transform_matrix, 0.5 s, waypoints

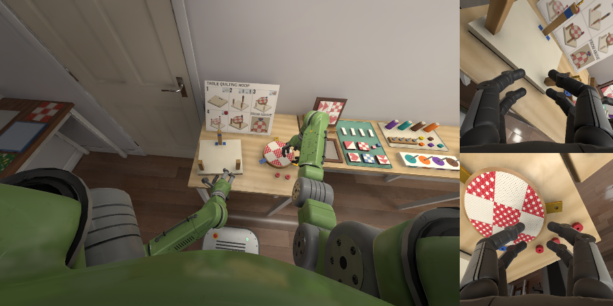R 535 -278 933, -9 7 -99, -61 -79 0, 36, tips 19 -26 147, 18 26 147, -18 26 147, -18 -26 147. L 381 66 946, 81 -2 -59, 45 -63 64, 37, tips 18 26 146, 18 -26 147, -18 -25 146, -18 25 146. Base. Camera 100 7 1650, 51 5 -86, 10 -99 0
right matrix: 0.785 -0.613 -0.091 0.535 -0.609 -0.790 0.074 -0.278 -0.118 -0.003 -0.993 0.933; gripper: 0.036; thumb: 0.019 -0.026 0.147; index: 0.018 0.026 0.147; middle: -0.018 0.026 0.147; ring: -0.018 -0.026 0.147
left matrix: 0.378 0.447 0.811 0.381 0.778 -0.629 -0.016 0.066 0.502 0.637 -0.585 0.946; gripper: 0.037; thumb: 0.018 0.026 0.146; index: 0.018 -0.026 0.147; middle: -0.018 -0.025 0.146; ring: -0.018 0.025 0.146
base: 0.000 0.000 0.000

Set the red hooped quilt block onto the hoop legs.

right matrix: 0.784 -0.614 -0.091 0.535 -0.609 -0.790 0.075 -0.279 -0.117 -0.003 -0.993 0.933
left matrix: 0.146 0.879 0.453 0.392 0.989 -0.137 -0.053 -0.044 0.016 0.456 -0.890 0.940; gripper: 0.036; thumb: 0.018 0.027 0.146; ring: -0.018 0.026 0.146
